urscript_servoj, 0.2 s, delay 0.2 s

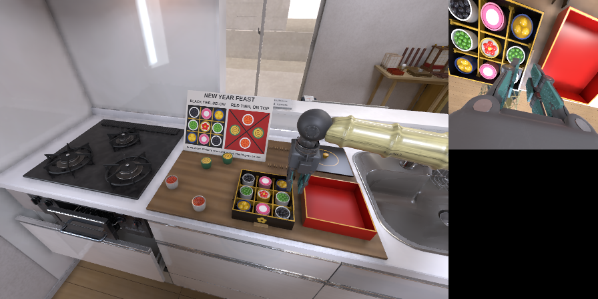R joints 98 51 84 121 95 88 75, 627 -169 142, 0 1 -100, -11 -99 -1, 24. Torso joints 640. Base. Camera 136 10 651, 78 10 -61, 13 -99 0
servoj([1.7189, 0.8958, 1.4720, 2.1049, 1.6611, 1.5338, 1.3124])
rq_move(200)
set_torso([0.640])
set_base([0.000, 0.000, 0.0000])

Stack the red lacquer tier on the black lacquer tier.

servoj([1.6905, 0.9655, 1.4533, 2.0530, 1.6224, 1.5193, 1.1977])
set_torso([0.643])
